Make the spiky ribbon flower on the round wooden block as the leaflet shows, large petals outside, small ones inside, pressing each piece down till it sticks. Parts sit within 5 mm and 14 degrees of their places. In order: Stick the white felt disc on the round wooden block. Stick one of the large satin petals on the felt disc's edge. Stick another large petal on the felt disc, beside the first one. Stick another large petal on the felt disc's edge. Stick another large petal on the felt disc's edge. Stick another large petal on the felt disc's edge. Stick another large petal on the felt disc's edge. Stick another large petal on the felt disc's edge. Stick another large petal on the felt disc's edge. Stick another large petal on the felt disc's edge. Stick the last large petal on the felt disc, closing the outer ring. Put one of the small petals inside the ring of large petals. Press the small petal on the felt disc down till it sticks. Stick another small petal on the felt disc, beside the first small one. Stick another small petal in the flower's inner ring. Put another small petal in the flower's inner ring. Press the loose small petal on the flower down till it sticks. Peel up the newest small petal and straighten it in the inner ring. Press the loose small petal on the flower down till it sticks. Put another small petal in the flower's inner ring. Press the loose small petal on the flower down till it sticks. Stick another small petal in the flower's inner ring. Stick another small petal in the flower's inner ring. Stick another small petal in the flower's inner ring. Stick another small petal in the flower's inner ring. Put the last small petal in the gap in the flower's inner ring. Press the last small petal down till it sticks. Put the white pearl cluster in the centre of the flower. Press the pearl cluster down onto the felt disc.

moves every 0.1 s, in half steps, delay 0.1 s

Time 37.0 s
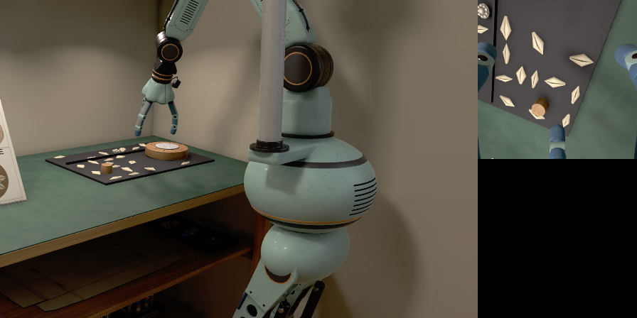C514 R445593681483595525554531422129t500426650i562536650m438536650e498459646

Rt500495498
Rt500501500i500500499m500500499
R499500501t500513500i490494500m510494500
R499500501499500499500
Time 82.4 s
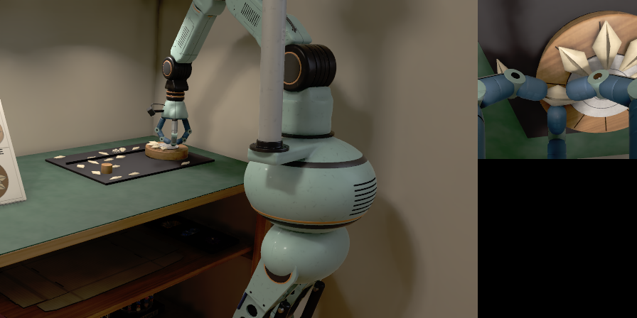C514 R458617716502600496484504599020t500482632i515509632m485508632e493487679

R500512500i497499498
R500508500t500502499i497499499m503498499
Rt500501500i499500500m501499500
Rt500499500i501501500m499501500
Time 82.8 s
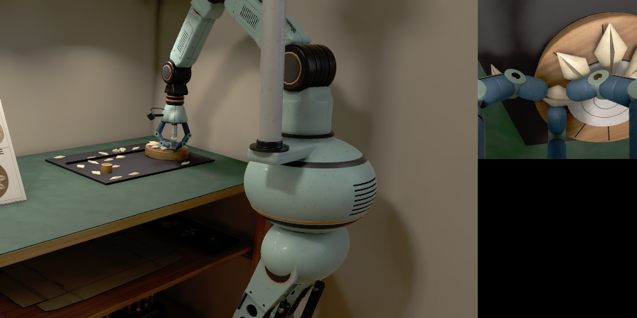C514 R458620716502600496484504599020t500482632i515509632m484508632e492488679

Rt500498500i502501501m499501500
Ri502501500
hold
Ri502501501
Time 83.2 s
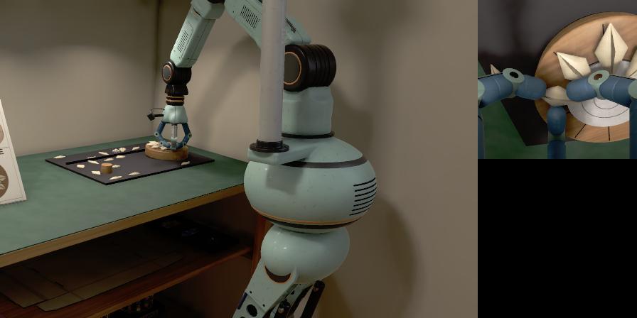C514 R458620716502600496484504599022t500480632i515509631m483509632e492488679

hold
Ri502501502
Ri503501502
hold
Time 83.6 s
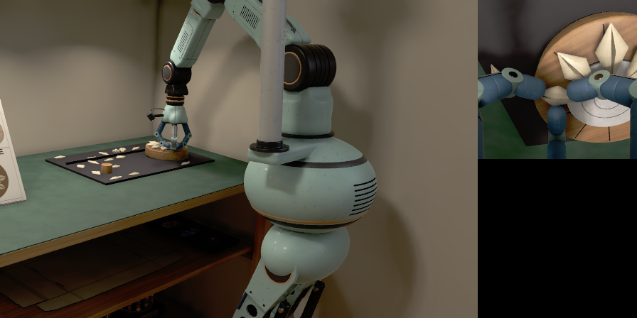C514 R458620716502600496484504599022t500480632i515509631m483509632e492488679

R500502500i503502502
R500500500t500499500i505503502m498501500
R501494499i506503502
R503486500499504499500
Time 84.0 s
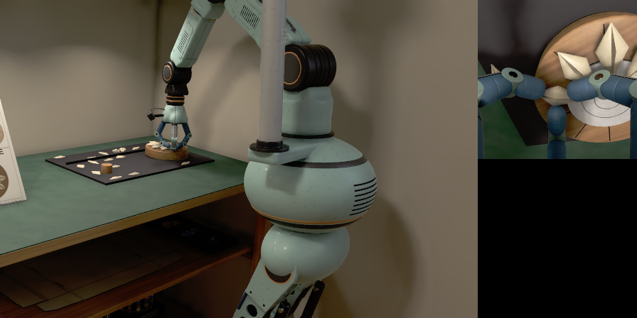C514 R458620716502600496484504599023t500479632i516510631m483509632e492488679

R508488506493518493500
R514496512489530488500t500499500i500499500m500501500
R511504509492522491500m499501500
R503508503
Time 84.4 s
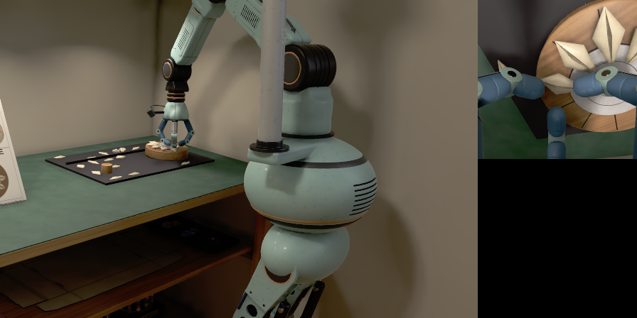C514 R460618717506599491499509600028t500478632i521512633m482510632e493489681

R500508500i499500500
R501508499
hold
hold
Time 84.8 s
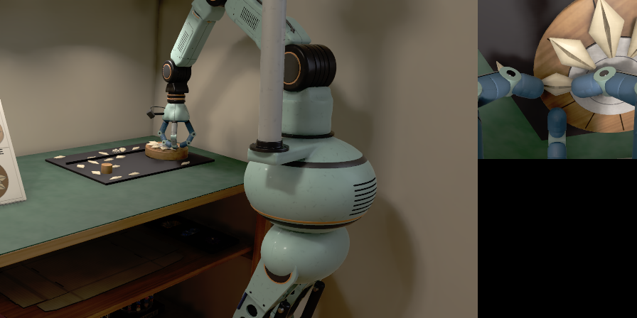C514 R460619717507599490500510600029t500478632i520511632m481511632e493490681

R501496499
R500486500t500499501i500501501
R491478503500498500500
R479476507499494501500t500499500
